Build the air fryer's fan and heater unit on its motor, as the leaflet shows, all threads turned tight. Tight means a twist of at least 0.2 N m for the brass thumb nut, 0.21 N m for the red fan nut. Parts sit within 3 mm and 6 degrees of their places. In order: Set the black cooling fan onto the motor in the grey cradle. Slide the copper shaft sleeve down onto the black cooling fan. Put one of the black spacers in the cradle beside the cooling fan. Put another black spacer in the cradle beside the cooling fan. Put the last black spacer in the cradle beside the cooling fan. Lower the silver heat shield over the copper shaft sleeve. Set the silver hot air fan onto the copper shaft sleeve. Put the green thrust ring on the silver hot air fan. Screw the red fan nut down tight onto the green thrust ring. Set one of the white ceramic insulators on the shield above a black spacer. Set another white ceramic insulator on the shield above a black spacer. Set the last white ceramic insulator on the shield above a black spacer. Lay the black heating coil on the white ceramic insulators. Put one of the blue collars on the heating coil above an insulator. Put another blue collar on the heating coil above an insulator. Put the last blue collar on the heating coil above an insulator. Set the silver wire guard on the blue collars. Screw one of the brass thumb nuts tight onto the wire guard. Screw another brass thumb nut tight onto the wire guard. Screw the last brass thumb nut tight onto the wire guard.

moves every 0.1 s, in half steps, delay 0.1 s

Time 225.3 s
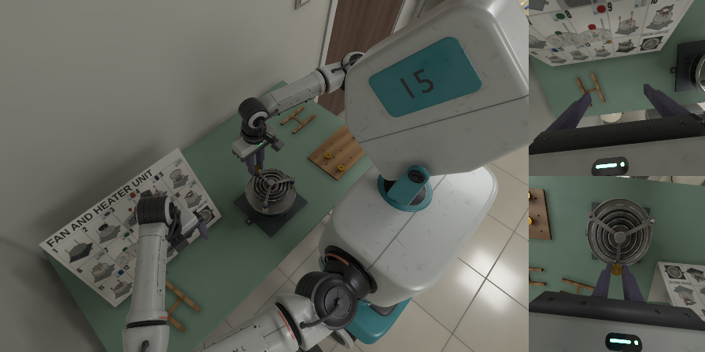C559 R494713385500600500422500438024e562640416 L447706313500600500571500571124e460641239

R500500500500614500500
R500500500500614500500e498488496
R500500500500616500500
R500500500500616500500
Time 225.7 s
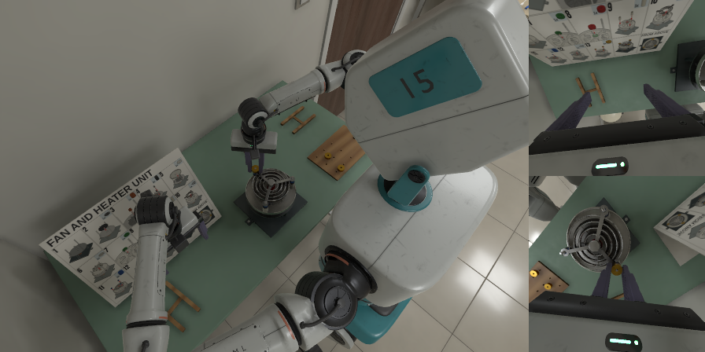C559 R494713385500600500402500520024e562638416 L447706313500600500571500571124e460641239

R500500500500616500500
R500500500500616500500e500484496
R500500500500616500500
R500500500500616500500
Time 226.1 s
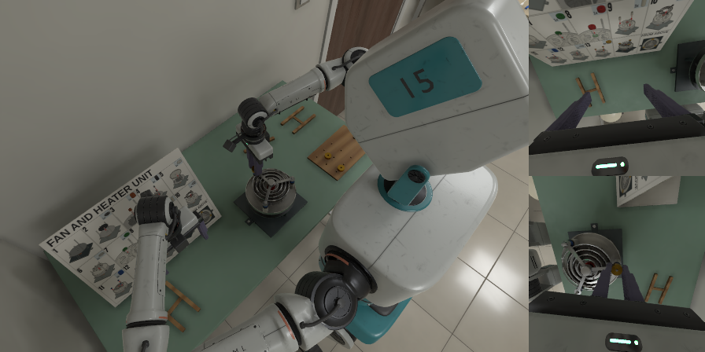C559 R494713385500600500465500594024e562635415 L447706313500600500571500571124e460641239

R500500500500616500500
R500500500500612500500
R500500500500592500500
R500500500500570500500
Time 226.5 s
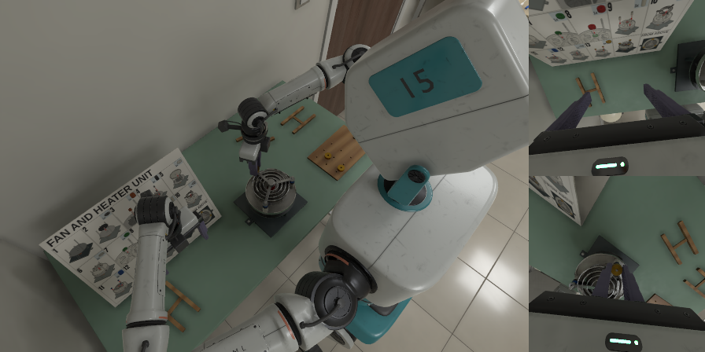C559 R494713385500600500543500590024e562633414 L447706313500600500571500571124e460641239

R500500500500560500500
R500500500500556500500
R500500500500542500500e500490496
R500500500500528500500
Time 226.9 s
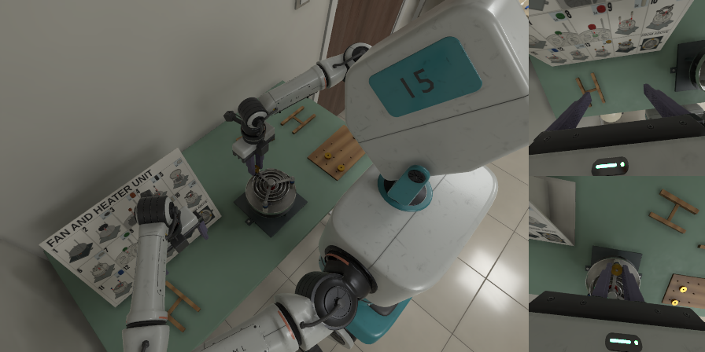C559 R494713385500600500572500569024e562632414 L447706313500600500571500571124e460641239

R500500500500524500500
R500500500500524500500
R500500500500522500500
R500500500500522500500
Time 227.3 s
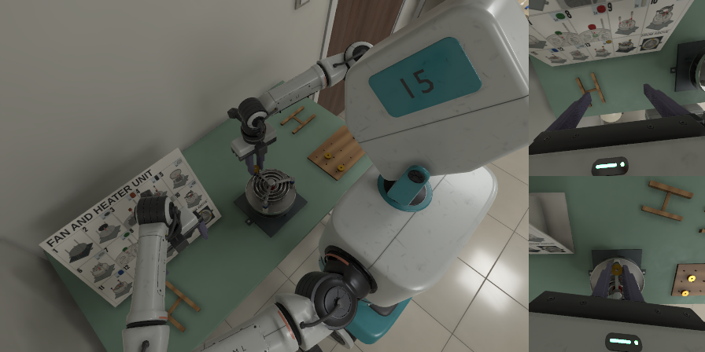C559 R494713385500600500582500557024e562631413 L447706313500600500571500571124e460641239

R500500500500496500500
hold
hold
hold
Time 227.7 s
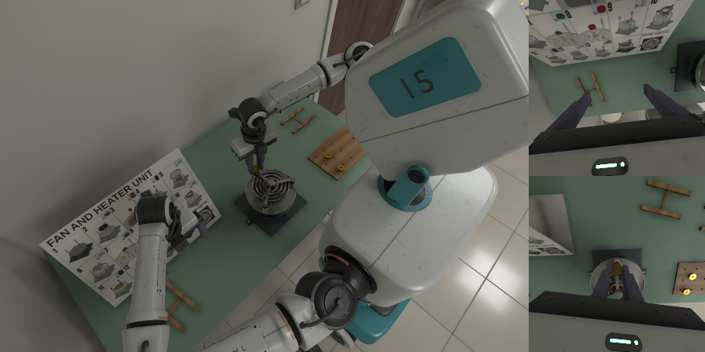C559 R494713385500600500583500556024e562631413 L447706313500600500571500571124e460641239

hold
R500500500500512500500
R500500500500524500500
R500500500500520500500
hold
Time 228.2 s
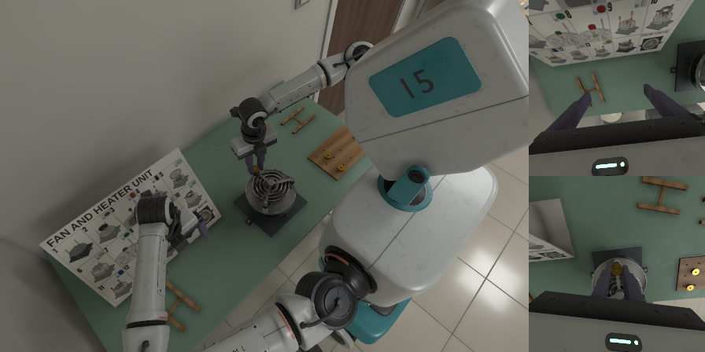C559 R494713385500600500587500549025e562630413 L447706313500600500571500571124e460641239

hold
R500500500500504500510
R500500500500504500508
hold
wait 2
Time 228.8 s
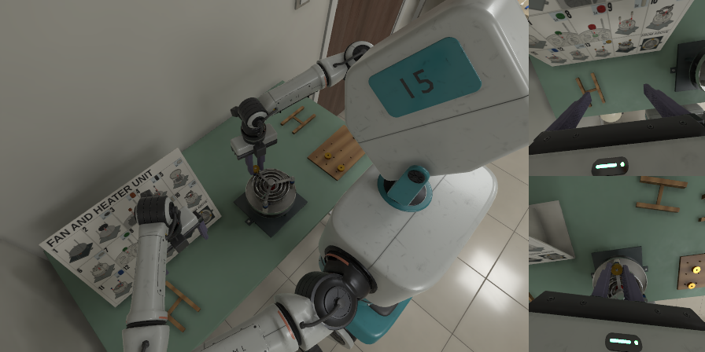C559 R494713385500600500588500548025e562630413 L447706313500600500571500571124e460641239

hold
R500498500
R500486500
R502472502500498500500
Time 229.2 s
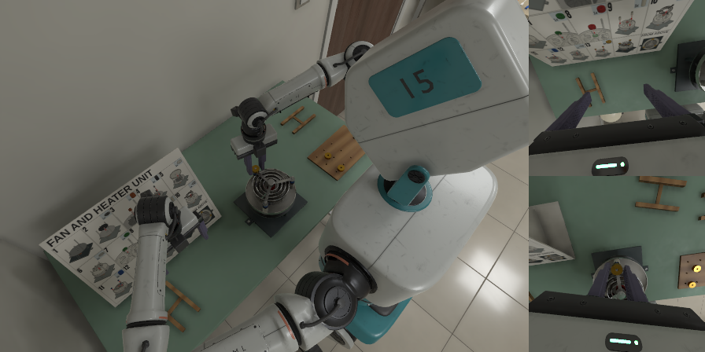C559 R494713385500600500588500547033e562630413 L447706313500600500571500571124e460641239

R519468512500488500500
R543472522500476500500
R572488537500460500500
R594506548500448500500
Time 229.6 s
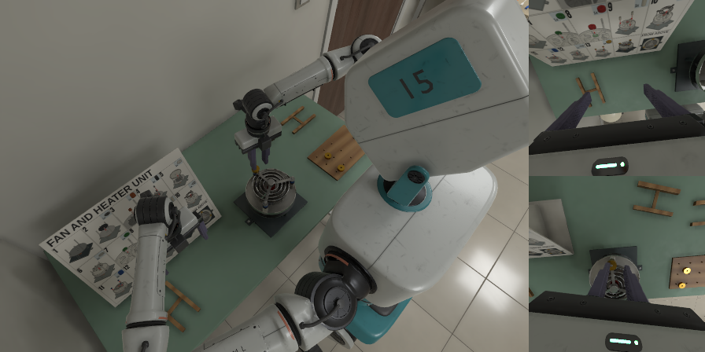C559 R500706388500600500581500558033e571626420 L447706313500600500571500571124e460641239

R604520551500444500500
R604528553500444498500
R602542551500440498500
R600552550500436498500e598526534
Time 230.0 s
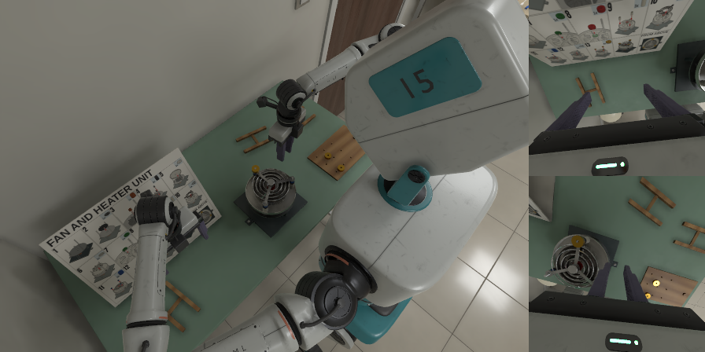C559 R523711400499600500549500587033e594630432 L447706313500600500571500571124e460641239

R598556548500438498500
R594558548500440498500
R594562548500442498500
R591560547502444498500
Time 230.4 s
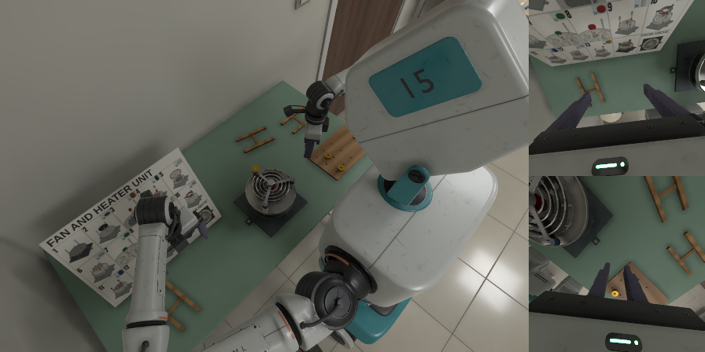C559 R542722410499600500509500600033e611636436 L447706313500600500571500571124e460641239

R581552540502446500500
R564542531500452500500
R541532522500472498500e538508494
R523522512
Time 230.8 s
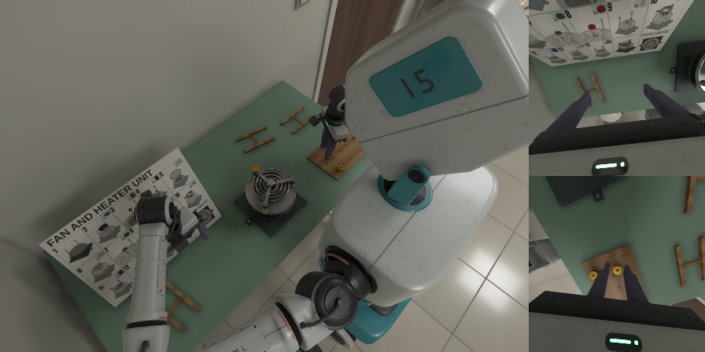C559 R561735419499600500467500594033e631643435 L447706313500600500571500571124e460641239

R509512505
R504508502500500500500
hold
hold
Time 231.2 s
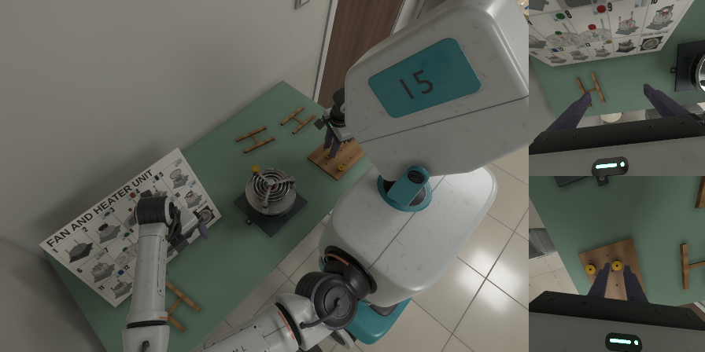C559 R563738420500600500465500594033e632644435 L447706313500600500571500571124e460641239

hold
R500514500
R500528500
R500532500
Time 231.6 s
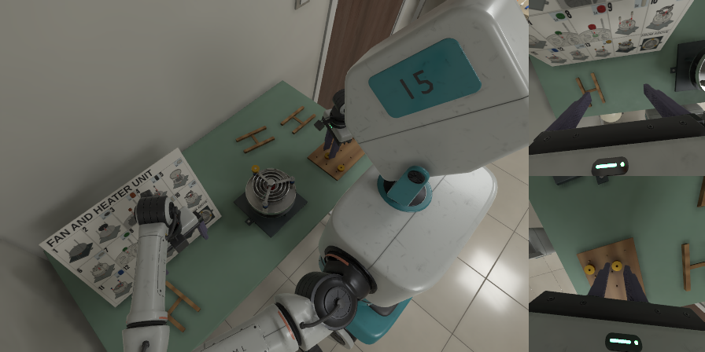C559 R563740421500600500465500594033e632644435 L447706313500600500571500571124e460641239

R500528500
R500518500
R500508500
hold
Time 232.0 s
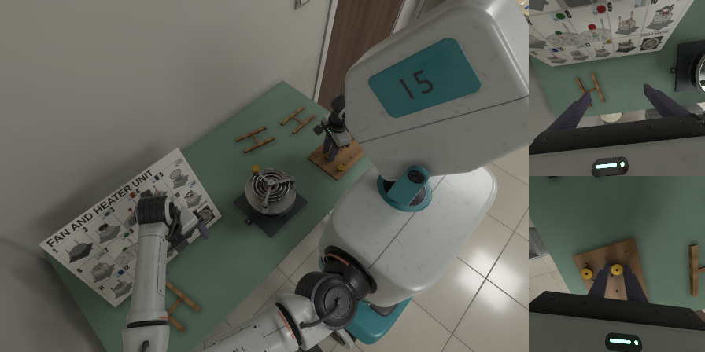C559 R563745421500600500465500594033e630647435 L447706313500600500571500571124e460641239

hold
R500500500500500500467
hold
hold
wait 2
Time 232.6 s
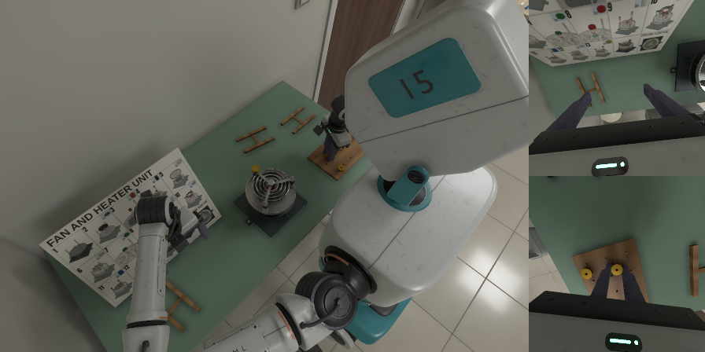C559 R563745421500600500465500594025e630647435 L447706313500600500571500571124e460641239

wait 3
R498486500
R496472496500498500500
R488464485500482500500
R479460476500462500500
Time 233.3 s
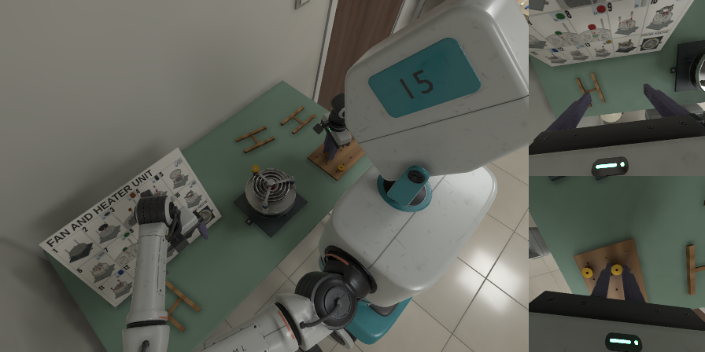C559 R563742420500600500465500594025e631646435 L447706313500600500571500571124e460641239

R471458469500436500500e464474504
R466458463500412500500e454472503
R461458458500402500500e452474503
R457456452500400500500e446476502
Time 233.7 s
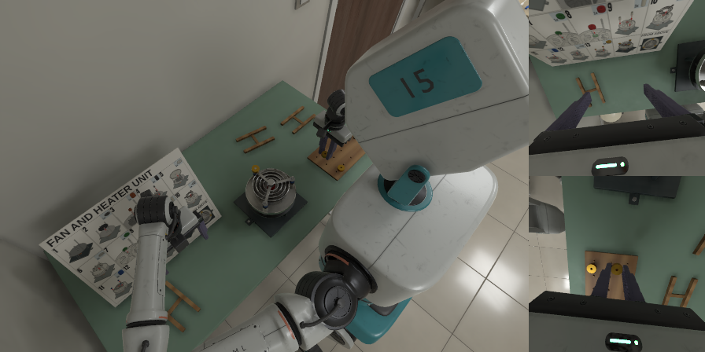C559 R557733414500600500426500567025e624641436 L447706313500600500571500571124e460641239

R454454451500398500500e439472498
R454454451500398500500
R454454451498398500500
R456454450498398498500
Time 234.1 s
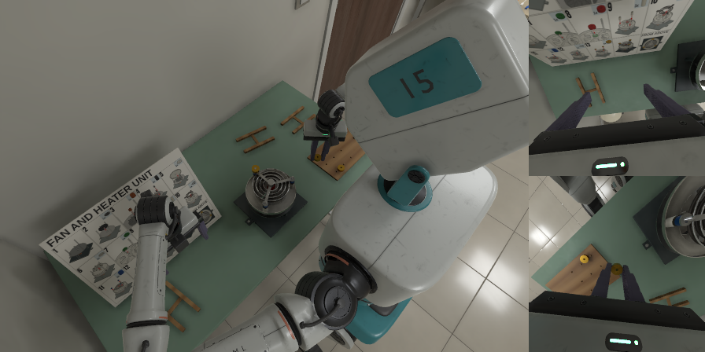C559 R547723403500600501400500495025e611635436 L447706313500600500571500571124e460641239

R456454450500398500500e442476488
R455456453500398500500e440478484
R459460456500400500500e448484485
R464466460498404500500e454490485
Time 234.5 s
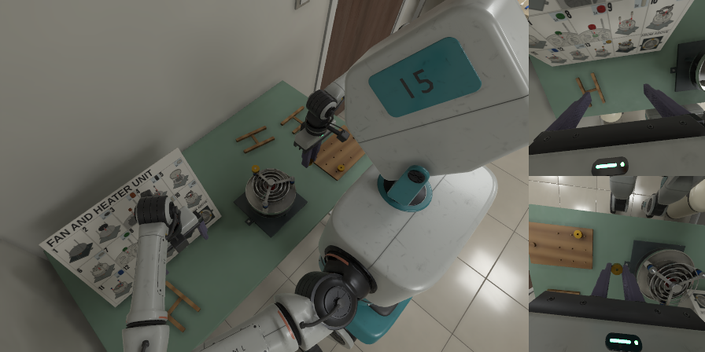C559 R537712392500600500434501425025e598630433 L447706313500600500571500571124e460641239

R468470463500422500500
R468476465500440500500
R464488464500432500500
R464500462498424500500
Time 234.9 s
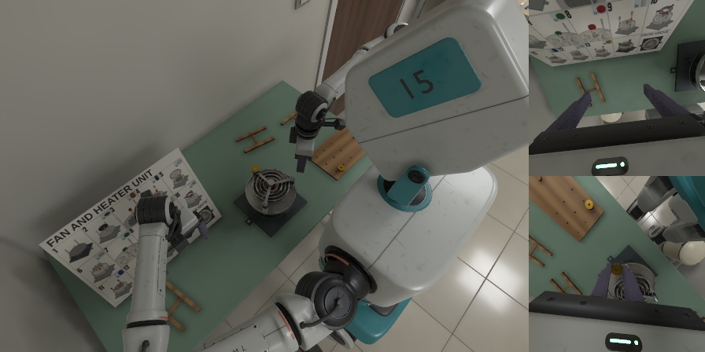C559 R530706383501600500489500401025e587628429 L447706313500600500571500571124e460641239

R475510473500448502500
R489516487500482502500e483506494
R498514496e496500498
R500508500
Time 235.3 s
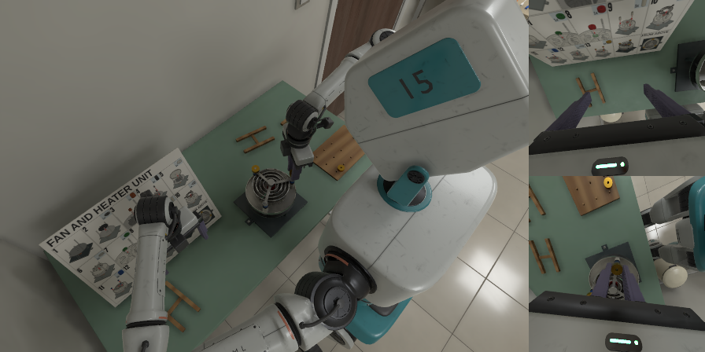C559 R524708377500600500526500404025e579630426 L447706313500600500571500571124e460641239

hold
R500500500500500500500
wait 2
R498502500
hold
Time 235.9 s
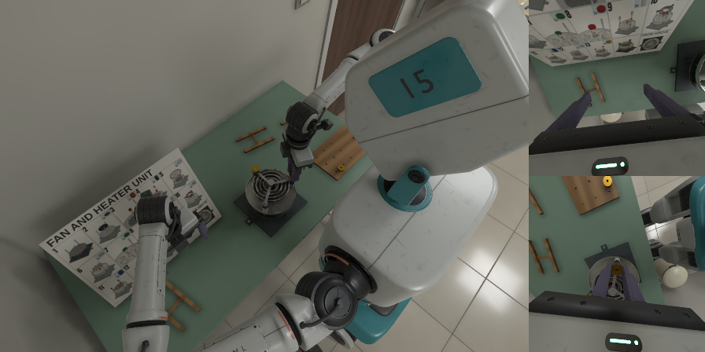C559 R524708377500600500526500403025e579630426 L447706313500600500571500571124e460641239

R498506498
R500508498
R500510500
R500512500
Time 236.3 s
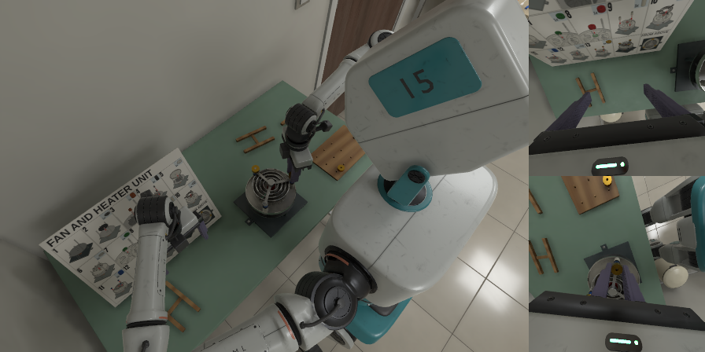C559 R524710377500600500526500403025e579631426 L447706313500600500571500571124e460641239

R500512500
R500510500
R500508500
hold
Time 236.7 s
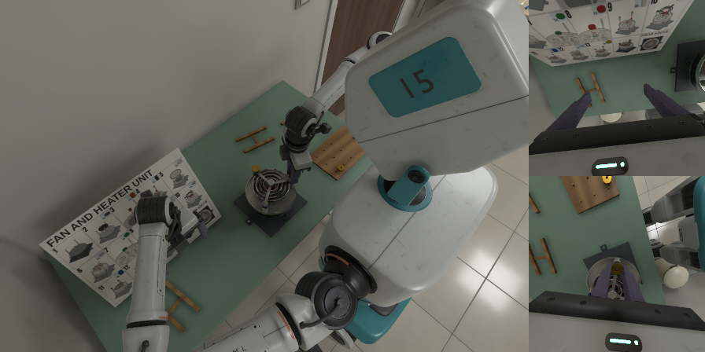C559 R524712377500600500526500403025e579632426 L447706313500600500571500571124e460641239

hold
R500504500500548500500
R500504500500594500500
R500504500500610500500e500486496
R500504500500612500500
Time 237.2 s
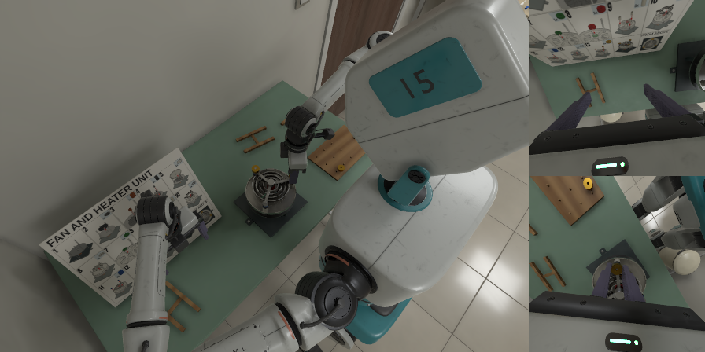C559 R524712377500600500481500402025e579631426 L447706313500600500571500571124e460641239

R500504500500612500500
R500504500500610500500e499482494
R500504498500610500500
R500504498500612500500
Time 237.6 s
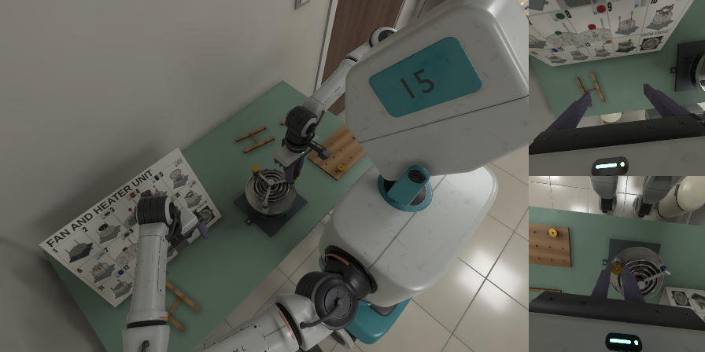C559 R524712377500600500420500440025e579628425 L447706313500600500571500571124e460641239

R500504500500612502500e501482494
R500504500500612502500
R500504500500612500500
R500504498500612500500e499476490
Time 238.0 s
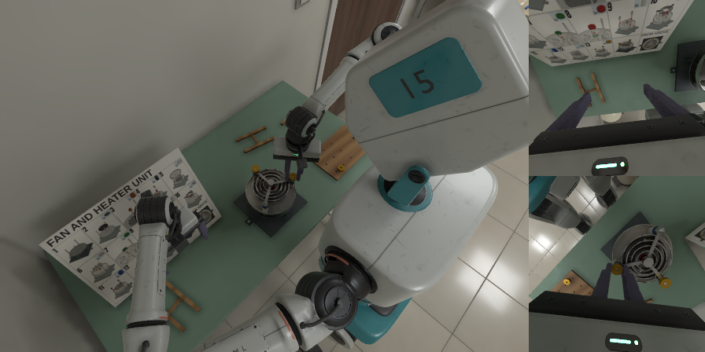C559 R524712377500600500405500531024e579623423 L447706313500600500571500571124e460641239

R500504498500612502500
R500504498500612500500
R500504498500612500500
R500504498500612502500e499476486
